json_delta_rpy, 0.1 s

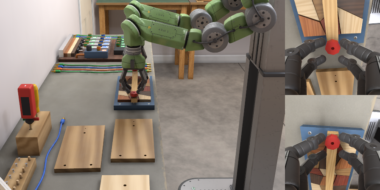R 453 -178 89, 0 0 -100, -100 -9 0, 23, tips 19 -20 147, 18 19 147, -18 20 146, -18 -20 147. L 453 130 89, 0 0 -100, -100 9 0, 24, tips 18 20 146, 18 -20 146, -18 -20 146, -18 19 146. Base. Camera 424 1557 679, 0 -92 -40, -100 0 0

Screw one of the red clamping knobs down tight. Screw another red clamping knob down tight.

{"right": {"position": {"x": -0.4, "y": 0.1, "z": 0.0}, "rotation": {"roll": 0.0, "pitch": 0.2, "yaw": 11.9}}, "left": {"position": {"x": 0.3, "y": 0.6, "z": -0.7}, "rotation": {"roll": 0.0, "pitch": 0.2, "yaw": 12.4}}}
